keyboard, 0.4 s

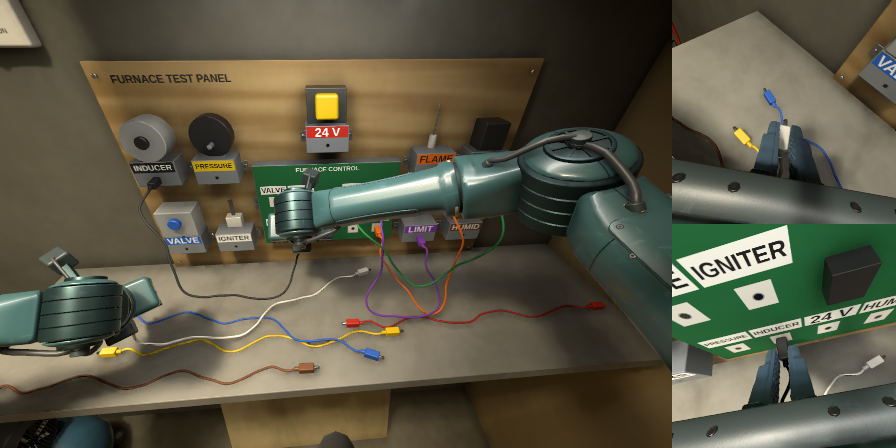R -68 355 458, -7 71 70, 100 2 8, 12. L -360 387 292, -45 71 54, 77 1 64, 12. Base. Head 0 35. Camera 479, 0 58 81, 100 0 0

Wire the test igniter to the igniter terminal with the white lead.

R> r1 z15 L> x12
